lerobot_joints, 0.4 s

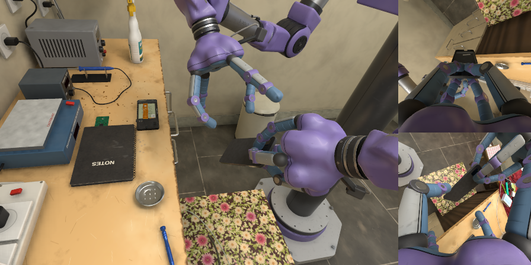R joints 24 2 92 101 -140 72, 590 -94 932, -1 67 -74, 100 1 0, 92, tips 0 -56 179, 146 0 158, 0 56 179, -146 0 157. L joints 21 -6 89 90 -129 -40, 588 15 906, 0 -74 -67, 21 66 -73, 3, tips 0 11 178, 11 0 179, 0 -11 179, -11 0 179. Camera 903 209 1264, -44 -58 -68, -84 54 8
{"right_j1.pos": 23.6, "right_j2.pos": 2.0, "right_j3.pos": 92.0, "right_j4.pos": 101.3, "right_j5.pos": -140.4, "right_j6.pos": 72.0, "right_grip.pos": 47, "right_thumb_x.pos": 0.0, "right_thumb_y.pos": -55.7, "right_thumb_z.pos": 178.7, "right_index_x.pos": 146.1, "right_index_y.pos": -0.1, "right_index_z.pos": 157.5, "right_middle_x.pos": -0.3, "right_middle_y.pos": 55.7, "right_middle_z.pos": 178.5, "right_ring_x.pos": -146.0, "right_ring_y.pos": 0.0, "right_ring_z.pos": 157.4, "left_j1.pos": 20.8, "left_j2.pos": -6.2, "left_j3.pos": 88.8, "left_j4.pos": 90.0, "left_j5.pos": -129.3, "left_j6.pos": -40.4, "left_grip.pos": 1, "left_thumb_x.pos": 0.0, "left_thumb_y.pos": 11.1, "left_thumb_z.pos": 178.2, "left_index_x.pos": 10.9, "left_index_y.pos": 0.1, "left_index_z.pos": 178.7, "left_middle_x.pos": 0.0, "left_middle_y.pos": -11.2, "left_middle_z.pos": 178.8, "left_ring_x.pos": -11.0, "left_ring_y.pos": 0.0, "left_ring_z.pos": 178.8}

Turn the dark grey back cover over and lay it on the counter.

{"right_j1.pos": 21.3, "right_j2.pos": -3.0, "right_j3.pos": 89.2, "right_j4.pos": 89.7, "right_j5.pos": -132.9, "right_j6.pos": 62.7, "right_grip.pos": 47, "right_thumb_x.pos": 0.0, "right_thumb_y.pos": -55.6, "right_thumb_z.pos": 178.9, "right_index_x.pos": 146.0, "right_index_y.pos": -0.1, "right_index_z.pos": 157.6, "right_middle_x.pos": -0.2, "right_middle_y.pos": 56.4, "right_middle_z.pos": 178.6, "right_ring_x.pos": -145.9, "right_ring_y.pos": 0.0, "right_ring_z.pos": 157.5, "left_j1.pos": 20.8, "left_j2.pos": -6.2, "left_j3.pos": 88.8, "left_j4.pos": 90.1, "left_j5.pos": -129.2, "left_j6.pos": -71.6, "left_grip.pos": 0, "left_thumb_x.pos": 0.0, "left_thumb_y.pos": -0.3, "left_thumb_z.pos": 171.6, "left_index_x.pos": -6.2, "left_index_y.pos": 0.1, "left_index_z.pos": 168.5, "left_middle_x.pos": -0.1, "left_middle_y.pos": 6.5, "left_middle_z.pos": 168.0, "left_ring_x.pos": 6.7, "left_ring_y.pos": 0.0, "left_ring_z.pos": 168.0}
